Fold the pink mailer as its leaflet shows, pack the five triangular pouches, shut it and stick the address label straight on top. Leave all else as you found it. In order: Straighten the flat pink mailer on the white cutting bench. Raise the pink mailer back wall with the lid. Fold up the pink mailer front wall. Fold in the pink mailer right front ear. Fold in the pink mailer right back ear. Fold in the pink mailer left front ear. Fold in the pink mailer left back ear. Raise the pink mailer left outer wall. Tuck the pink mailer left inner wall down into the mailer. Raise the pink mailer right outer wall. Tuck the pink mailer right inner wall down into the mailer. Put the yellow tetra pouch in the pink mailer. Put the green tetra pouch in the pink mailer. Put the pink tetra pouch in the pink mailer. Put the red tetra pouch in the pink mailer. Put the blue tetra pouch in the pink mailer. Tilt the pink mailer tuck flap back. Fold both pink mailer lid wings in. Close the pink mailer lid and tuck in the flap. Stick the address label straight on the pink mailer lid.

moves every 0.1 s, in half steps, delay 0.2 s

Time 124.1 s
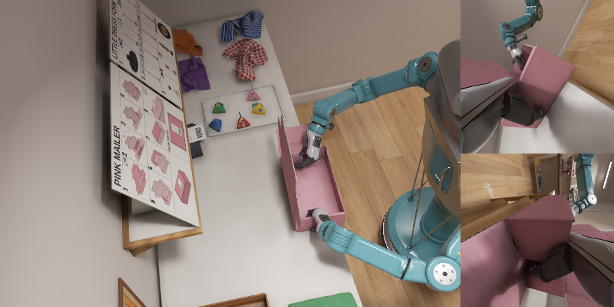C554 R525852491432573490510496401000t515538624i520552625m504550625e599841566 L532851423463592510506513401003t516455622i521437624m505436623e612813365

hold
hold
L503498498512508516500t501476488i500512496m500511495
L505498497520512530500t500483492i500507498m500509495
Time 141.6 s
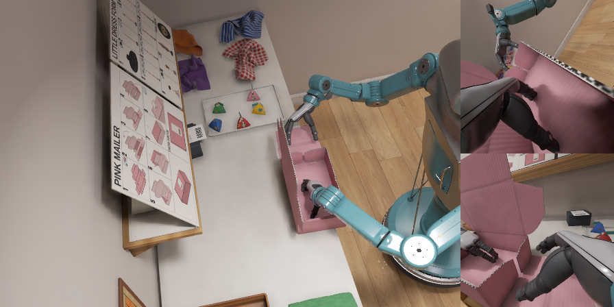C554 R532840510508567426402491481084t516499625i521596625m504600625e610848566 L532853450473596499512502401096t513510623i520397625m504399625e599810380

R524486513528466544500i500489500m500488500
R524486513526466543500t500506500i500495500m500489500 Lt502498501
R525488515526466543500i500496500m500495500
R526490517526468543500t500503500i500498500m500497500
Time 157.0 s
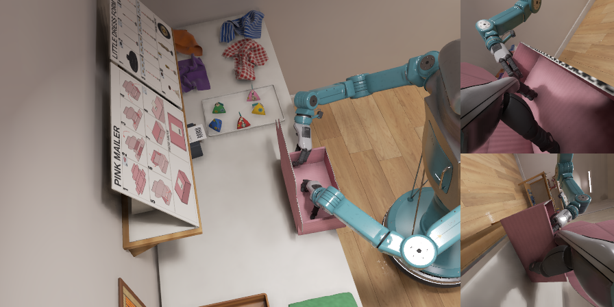C554 R524850494456587478520485403004t516545624i521564624m504565624e592833565 L532853450473596499512503401096t513512623i519400626m504398625e599810380

Ri500482493
Rm501491497
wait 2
R499506494488492500500t504532482i500486495m500493497
R500510496478488499500t503525488i500491497m500496498
R501512497477488509500t502522490i500494498m500498499
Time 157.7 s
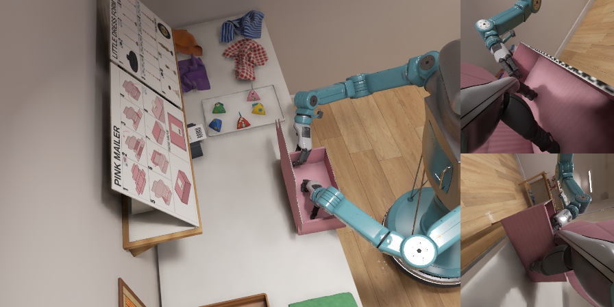C554 R524850495456587477520485403004t516546624i520564624m505565624e592833565 L532853450473596499512503401096t513512623i519400626m504398625e599810380

R502516499481488518500t502521492i500498500m500501500
R503522501485488521500t500520493i500500501m500502501
R504528502489490516500t498519493i501500501m500503501
R504534502490490515500t498519493m500501500
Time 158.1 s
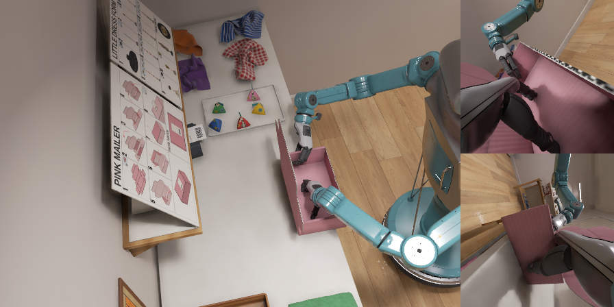C554 R523849494451580466526476406009t519541626i520564624m504564623e595836565 L532853450472596499512503401096t513512623i519400626m504398625e599810380

R504538502492490514500t497518493
R502540503494488513500t497518494i500497499
R502540503494488510500t497518494
R500532504500492500500
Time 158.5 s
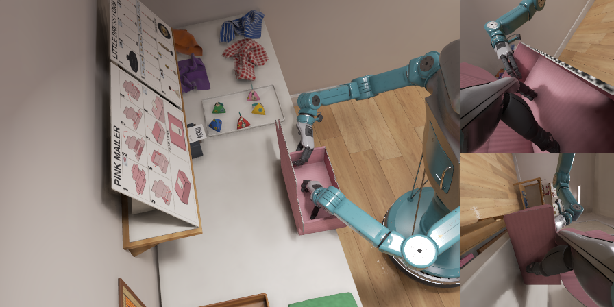C554 R523849493446576465526476407012t519539626i521567625m504566624e597838566 L532853450472596499512502401096t513512623i519400626m504398625e599810380

R499522503507496489500t498517494i500498500
R497512499514500485500
R495502496516502484500m500501501
R496500493510502489500t502512496i500498500
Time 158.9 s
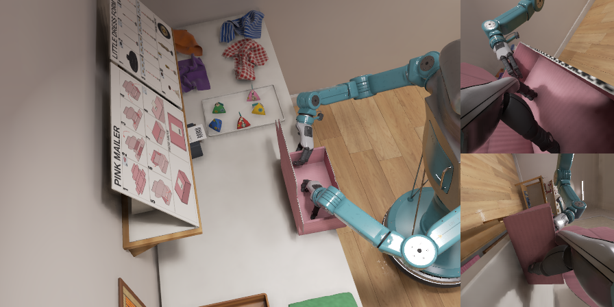C554 R524849494451582471523480405009t515542625i520567624m504566624e595837566 L532853450472596499512503401096t513512623i519400626m504398625e599810380

R499500494m500499500
Rm500499500
hold
hold
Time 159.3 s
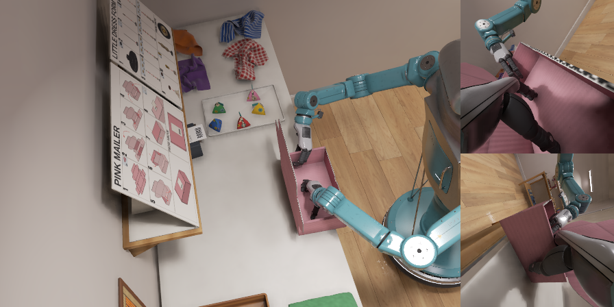C554 R524849494456587478520485403008t515544625i521566624m504567624e592833565 L532853450473596499512503401096t514513623i519400626m504398625e599810380

R499502491507504503500t502517494i500496499m500498499 L506480499t501490503i502504500m500503500
R499502487515508505500t503520492i500493498m500497499 L511438498t501482504i502508501m500505500
R500500488520510507500i500491497m500495498 L512400500t501478503i501511501m500508500e493448488
R495502491519510508500m500494498 L514394501t501481502i500507500e494444490
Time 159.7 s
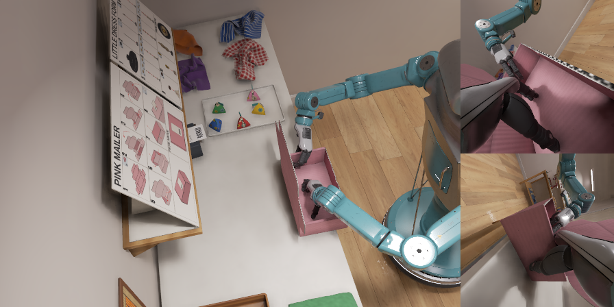C554 R523849493454587481519488402005t516546624i521566624m504567625e592833564 L533850450474596499512502401089t515507625i520405627m504400625e599810380

R469502491512506504500 L516402495502496499500t500509498i500486497m500501500e499450487
R443504490505500501500 L519412482504492500500t500510497i501487496m500504500
R428502489 L530434452508486502500t500503498i501494497m500505500
R428502489 L539454425515478505500t500496499i500505498
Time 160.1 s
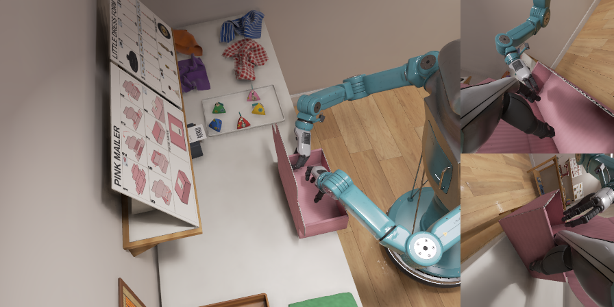C554 R519849491451587493514500401005t516546624i521565624m504567624e588831561 L536829449473596499514502401073t515495626i521408628m504406625e598799377

R434502491 L542468419516476504500t500498499i500507499m500504500
R461502493 L525482452510486501500t500498500i500503500
R487502498 L506496487t500497500i500502500
Lt500488500i500506500m500504499
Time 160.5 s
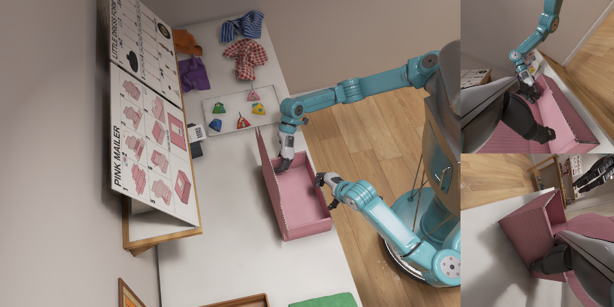C554 R505849489451587493515500401005t516546624i521565624m504567624e581825552 L544819434470595504528512405068t515495624i521411625m504412625e609797363

L500502500500500500500t500499500i500501500m500501500
Lt500503500m500499500
hold
R497500499 L501500497
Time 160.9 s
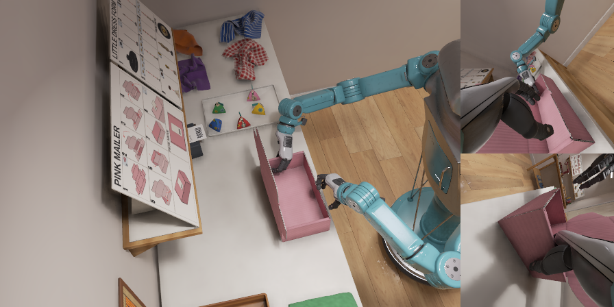C554 R504849489450587493514500401005t516546624i521565624m504567624e580824551 L544819434470595504528513405060t515489625i521414626m504414625e611797361

R486500499 L509494480503494501500
R469500495500498500500t504517493 L520486460507488500500
R448500491 L531478439513480502500
R438500490 L536474425516474504500
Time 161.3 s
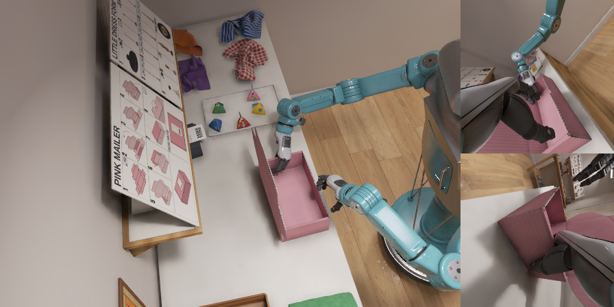C554 R502849489451587493515500401005t516546624i521565624m504567624e580823550 L545818432470595504531514406066t515493625i521413626m504413625e612797360

R456500493 L534474424520468507500
R484500496501500502500 L527480432523466507500
L524484439523464507500
L522484440525464506500
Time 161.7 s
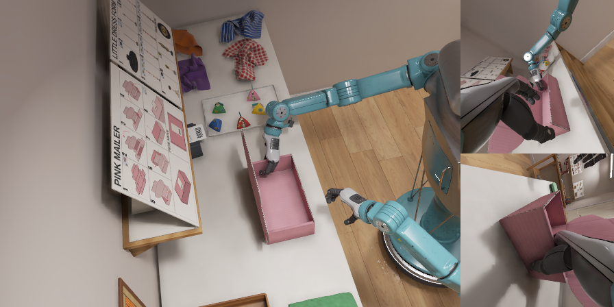C554 R493849488451587492516500401005t516546624i521565624m504566624e575814540 L552812417465593510548527417066t515493625i521413626m504413625e629796349

L524484439525464506500
L523484437523464507500
L524484439523464507500
L522484440523462507500
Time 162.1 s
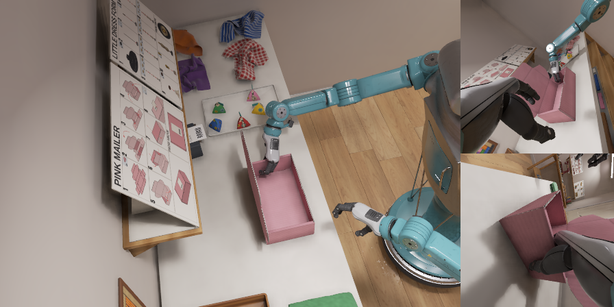C554 R493849488450586492516500401005t516546624i521565624m504566624e575814540 L556808404457589516566543439066t515493625i521413626m504413625e648793343

L522486440523462507500
L522486443522466506500
L514490461514478503500
L505496485505492501500
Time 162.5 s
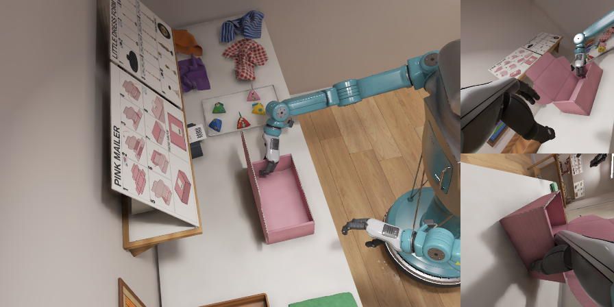C554 R493849488450586492516500401005t516546624i521565624m504566624e575814540 L561805391447583517577555467066t515493625i521413626m504413625e666786342

R498502501
L500502500
hold
hold
Rt503516494i499491498
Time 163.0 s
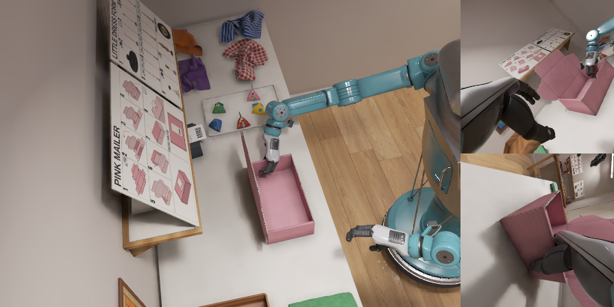C554 R493849488450586492516500401005t516546624i521565624m504566624e575814540 L562804388446582518578557475066t515493625i521413626m504413625e672783342

R501500502
hold
R501500502
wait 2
Rt503513495i500493498m500496499
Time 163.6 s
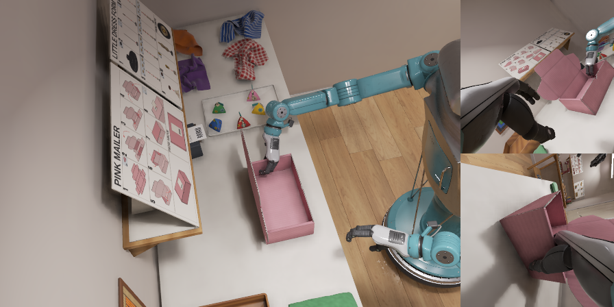C554 R493849488450586492516500401005t516546625i520565624m504566624e575814540 L562804388446582517578557474066t515493625i521413626m504413625e672783342

Rt501505498i500497499m500498499
Rt500499500i500501500m500501500
Rt500499500
Rt500499500i500502500m500502500
Rt500498500i500502500m500503500
Rt500494500i500506500m500505500
Rt500482500i500512501m500511501
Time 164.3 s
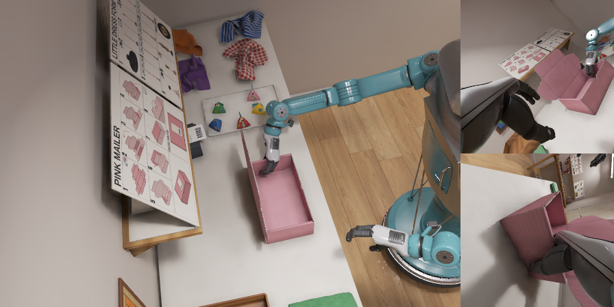C554 R493849488450586492516500401009t516544625i520567624m504568624e575814540 L562804388446582518578557474066t515493625i521413626m504413625e672783342

Rt499475500i500517501m500515501
Rt499474500i500519501m500518501
Rt499478499i501517500m500517500
Ri501510500m500510500
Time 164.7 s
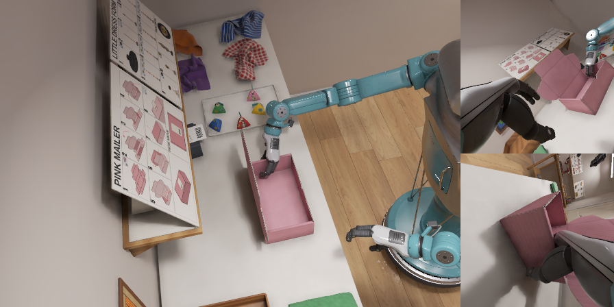C554 R493849488450586492516500401036t516528625i520579625m504579625e575814540 L562804388446582518578557474066t515493625i521413626m504413625e672783342

Ri500502500m500503500
Ri500498500m500498500
Ri500496500m500496500
Ri500496500m500495500
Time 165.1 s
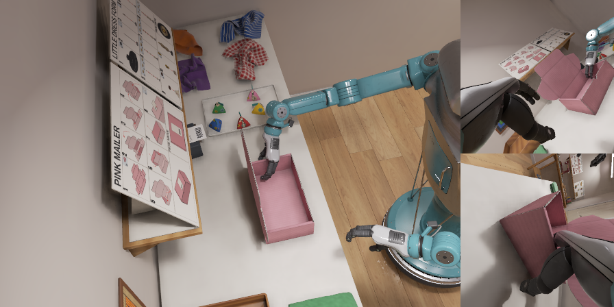C554 R493849488450586492516500401072t515507624i521595625m504594626e575814540 L562804388446582518578557474066t515493625i521413626m504413625e672783342

Ri500496500m500495500
Ri500496500
hold
hold
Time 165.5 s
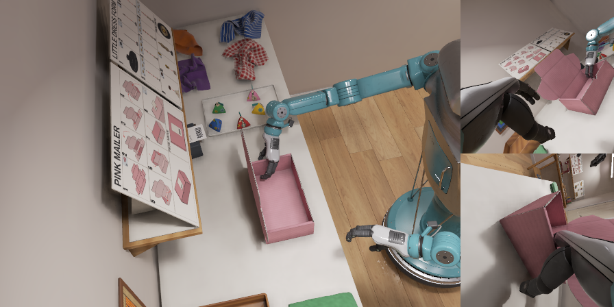C554 R493849488450586492516500401068t515507624i521590625m504589626e575814540 L562804388446582517578557474066t515493625i521413626m504413625e672783342

R502496499
R516460504
R532418511499500503500
R541396515499500505500
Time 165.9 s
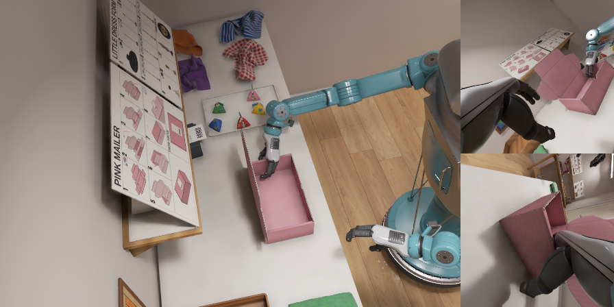C554 R493848488451587492516500401066t515506624i521588625m504587626e575814540 L562804388446582518578557474066t515493625i521413626m504413625e672783342

R545402520498502504500
R551434546496514498500
R560472576494526490500
R565492594492532486500
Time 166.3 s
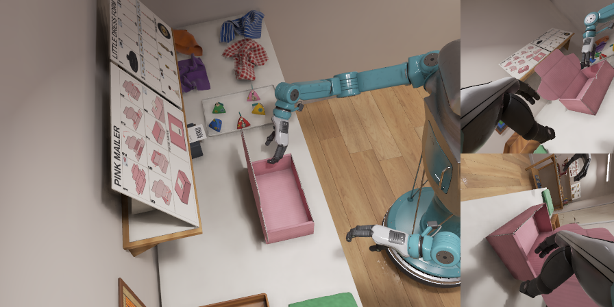C554 R502828492448585492514500401066t515507624i521588625m504587626e576814550 L562804387446582518578557475066t515493625i521413626m504413625e672783342

R565496594492532486500
R556500585492536486500
R544502574491540485500
R534506564490544483500
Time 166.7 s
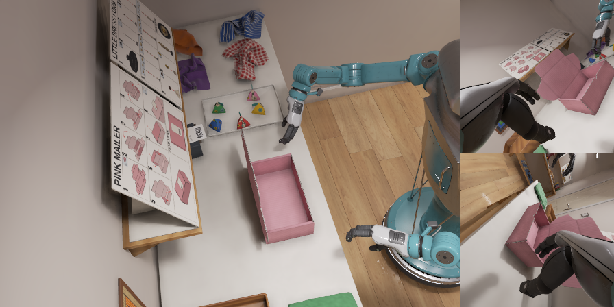C554 R516826511454589499490494401066t515506624i521588625m504587626e585820568 L562804388446582518578557474066t515493625i521413626m504413625e672783342

R527506556490546483500
R523508554488548484500
R523508554488548484500
R523508554489548481500
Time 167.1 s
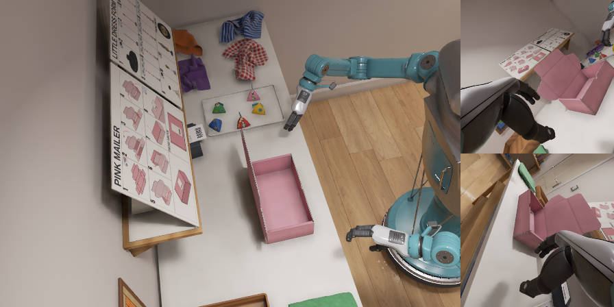C554 R524827524465593505458489410066t515506624i521588625m504587626e594823579 L562804388446582518578557474066t515493625i521413626m504413625e672783342

R522506552489548481500
R523506554490548483500
R523508554490548483500
R523508554490548483500
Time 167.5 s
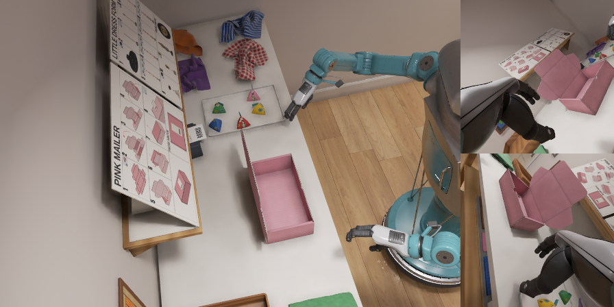C554 R529828535479598507428489432066t515506624i521588625m504587626e600824586 L562804388446582518578557474066t515493625i521413626m504413625e672783342

R523508554490548483500
R524508556490546483500
R522508552490544483500
R515504533494530490500
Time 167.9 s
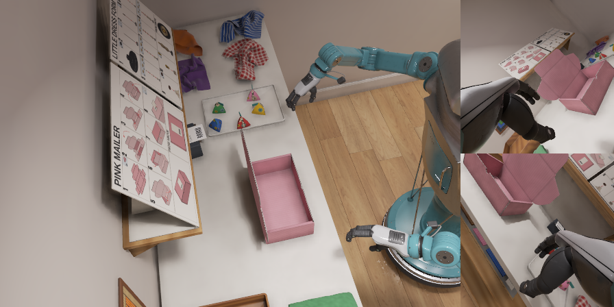C554 R535830547493600504408495462066t515506624i521588625m504587626e607823591 L562804388446582518578557474066t515493625i521413626m504413625e672783342

R505500513498512497500
R501500502
hold
hold
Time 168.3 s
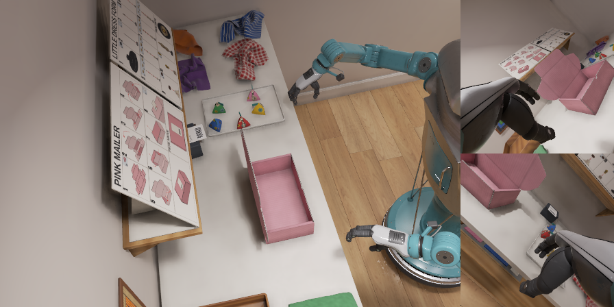C554 R538831553500600500402500479066t515506624i521588625m504587626e610822594 L562804388446582518578557474066t515493625i521413626m504413625e672783342

B503499500
B511494501
B523488503
B536482504
B545478505
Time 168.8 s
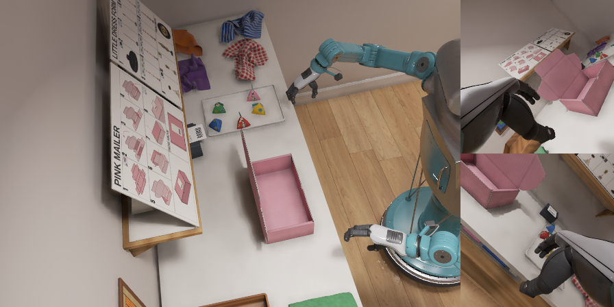C554 R535830553499600500402499478066t515506624i521588625m504587626e608822595 L559804388445582517578557475066t515493625i521413626m504413625e670783343

B550475505
B551475505
B548476505
B541479505
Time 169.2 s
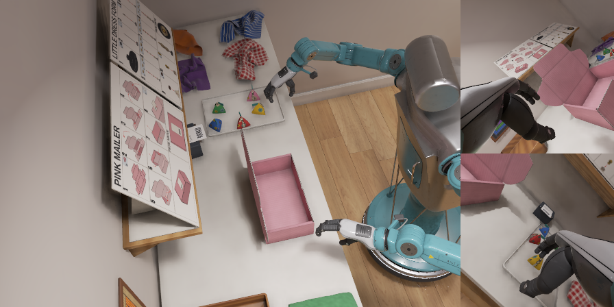C554 R512831559500600500403500477066t515506624i521588625m504587626e586822600 L539804394445582517578557476066t515493625i521413626m504413625e653783350

B532484504
B520490502
B508496501
hold
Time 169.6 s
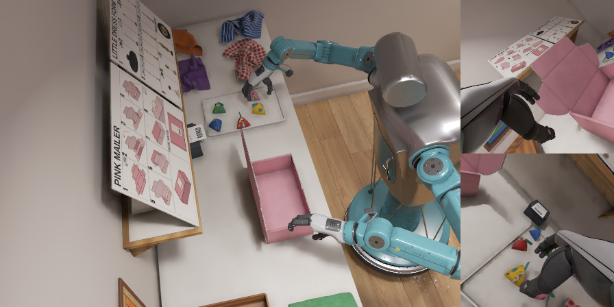C554 R492831563500600500403500476066t515506624i521588625m504587626e565822606 L521804399445582516579557477066t515493625i521413626m504413625e634783356

hold
hold
hold
hold
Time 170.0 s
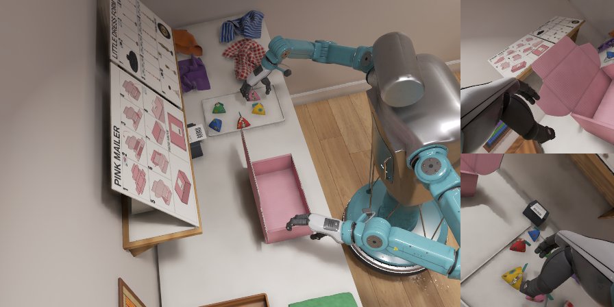C554 R492831563500600500403500476066t515506624i521588625m504587626e562822606 L521804399445582516579557477066t515493625i521413626m504413625e633783357

hold
R499542498t500505500i500495500m500495500
R499582494
R500588496500502500500t500505500i500495500m500495500
R499572498t500505500i500495500m500495500
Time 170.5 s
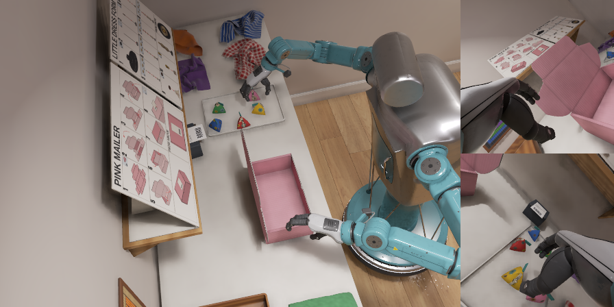C554 R491834563500600500403500476064t515507624i521586625m504586626e564824607 L521804399445582516579557477066t515493625i521413626m504413625e633783357

R500554500t500504500i500495500m500495500
R502538499t500504500i500495500m500495500
R500518500t500504500i500495500m500494500
R500506500t500504500i500495500m500494500
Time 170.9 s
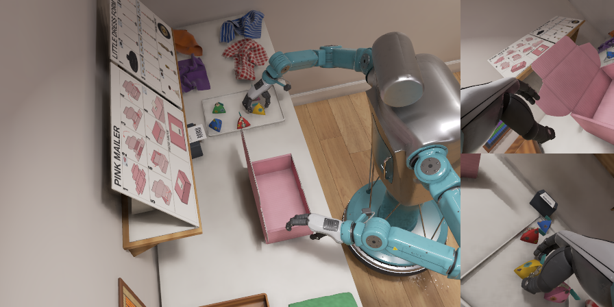C554 R491850562500600500403500476051t515514624i521580625m504579626e570830606 L521804399445582516579557477066t515493625i521413626m504413625e632783357

Rt500504500i500495500m500494500
Rt500499500i500495500m500499500
Ri500495500
Ri500497500
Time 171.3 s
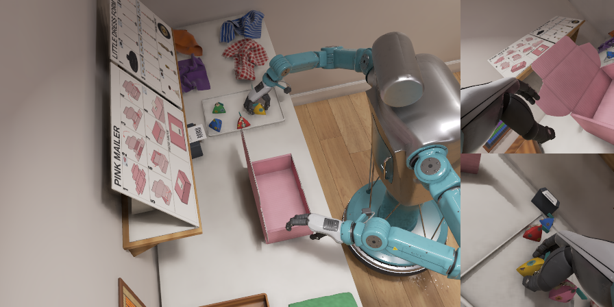C554 R491852562500600500403500476042t515517624i521573625m504574626e571831606 L521804399445582516579557477066t515493625i521413626m504413625e632783357

Rt501506499m500497499
Rt501507499i500499499
hold
R500498500t500505500i500498499
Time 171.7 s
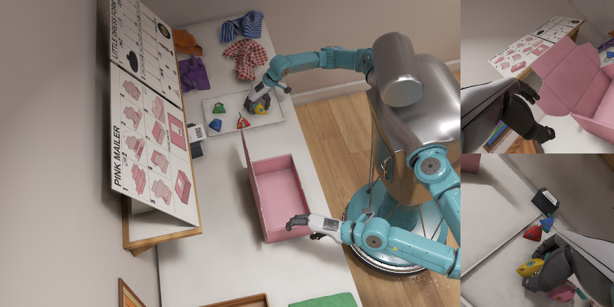C554 R491852562500600500403500476041t515516624i521571626m504573626e571831606 L521804399445582516579557477066t515493625i521413626m504413625e632783357

R500492500m500497499
R500482500
R500462500i500498500
R500444500t499505500
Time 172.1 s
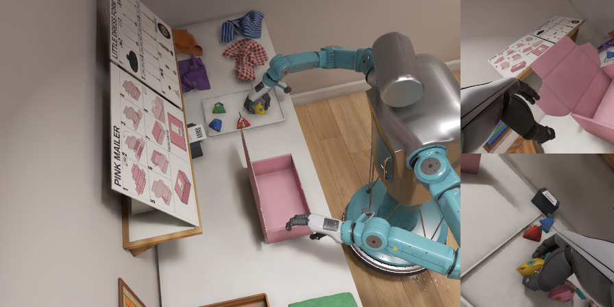C554 R491852562500600500403500476039t515518624i521570625m504573625e570830606 L521804399445582516579557477066t515493625i521413626m504413625e632783357

R500426500i500497500m500497500
R500420500
R500444500t500506499i500496499m500496499
Rm500495499
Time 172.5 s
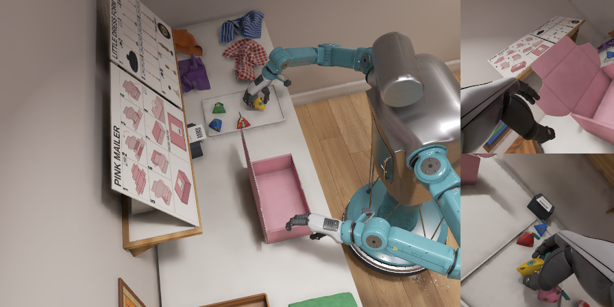C554 R491841562500600500403500476038t515518625i521570625m504572625e566826607 L521804399445582516579557477066t515493625i521413626m504413625e632783357

Rt501507499
hold
Ri499498500m501496499
Rt500507499
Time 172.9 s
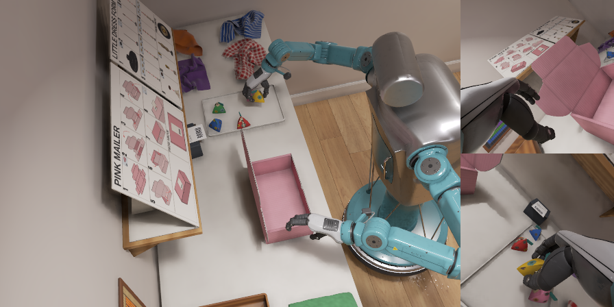C554 R491834562500600500403500476036t515519624i522568625m504571626e563823606 L521804399445582516579557477066t515493625i521413626m504413625e632783357

hold
Ri500497500
R502498499
hold
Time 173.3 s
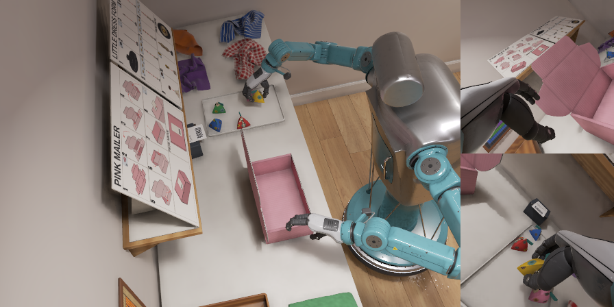C554 R491834562500600500403500476035t515520624i521569625m504571626e563824606 L521804399445582516579557477066t515493625i521413626m504413625e632783357

R500500500m500496499
hold
hold
R483492447500480500500
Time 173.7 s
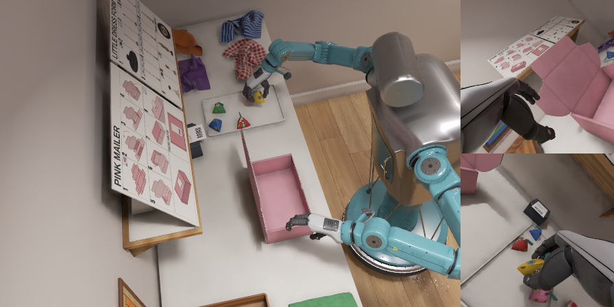C554 R492834562500600500403500476034t515520624i521568625m504570626e563823606 L521804399445582516579557477066t515493625i521413626m504413625e632783357

R464484393500462500500
R456478368500454500500t500507499i500496499m500495499
R460478370500454500500
R465478374498454501500
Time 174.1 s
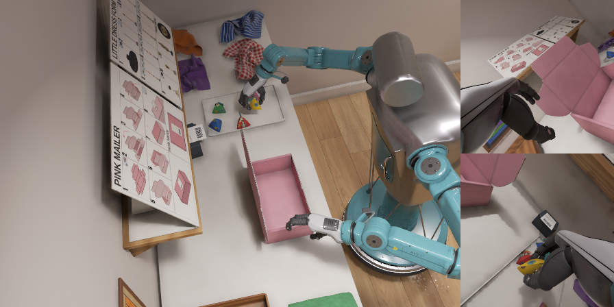C554 R486832548500600500408500460034t515520624i521568625m504570626e555824600 L521804399445582516579557477066t515493625i521413626m504413625e632783357

R478480378498456501500
R531484395499458503500
R584488415499460503500
R612490426498462501500
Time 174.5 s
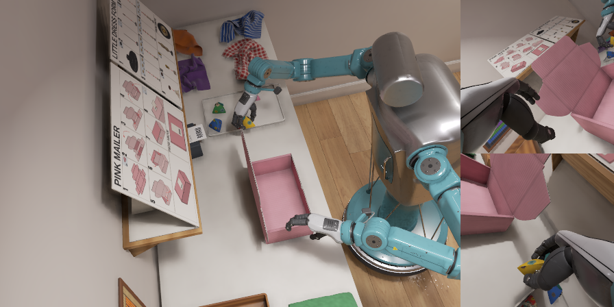C554 R481827522500600500427501432032t515521624i521567625m504569626e539821581 L521804399445582516579557477066t515493625i521413626m504413625e632783357

R608490424499466498500
R571494404501474497500
R530498379499482498500
R509500367499488498500
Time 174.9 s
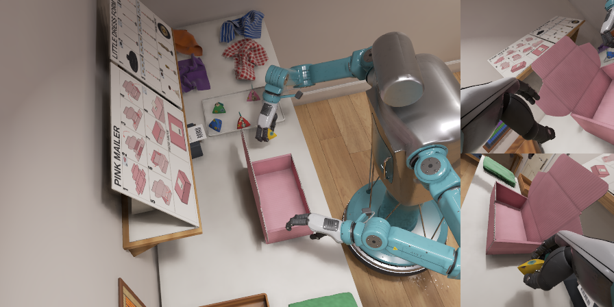C554 R502825504499600500447500415032t515521624i521566625m504569626e538823575 L521804399445582516579557477066t515493625i521413626m504413625e632783357

R502500363500490500500
R502500363498490501500e476458409
R502500363498488501500e480444419
R499500366498490501500e491448407
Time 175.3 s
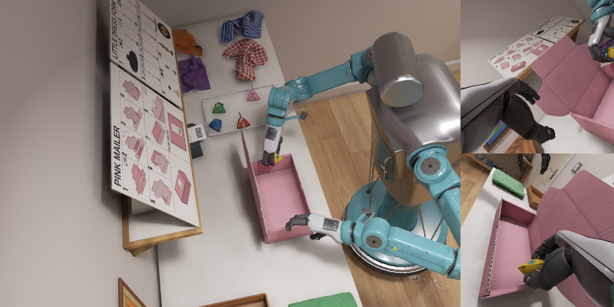C554 R504825476500600501455501410032t515521624i521566625m504569626e532820554 L521804399445582516579557477066t515493625i521413626m504413625e632783357

R500500363497490499500t499506499m501496499e505454395
R501500362497490499500e508440397
R500508372498490501500e512426411
R497546420e508458455
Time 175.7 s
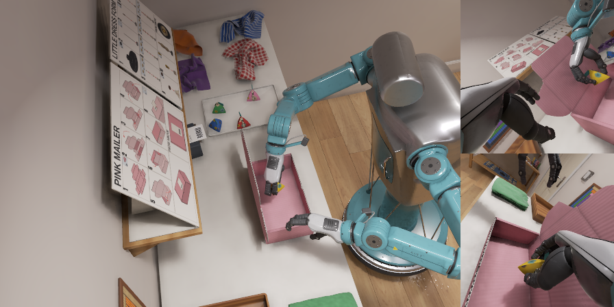C554 R503825447501600501463501407030t515522624i522566625m504568626e529809534 L521804399445582516579557477066t515493625i521413626m504413625e632783357

R497586472e499498503
R497602499e492514526
R498594504e493510523
R498572501e497506514
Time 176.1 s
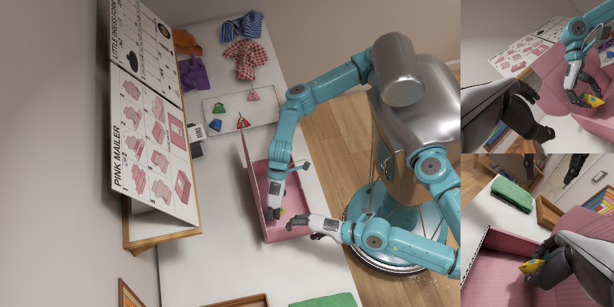C554 R503837433500600501466501406029t514522624i522566625m504568626e531800523 L521804399445582516579557477066t515493625i521413626m504413625e632783357

R498550501e500510504
R498528501e502510503
R499516503
hold
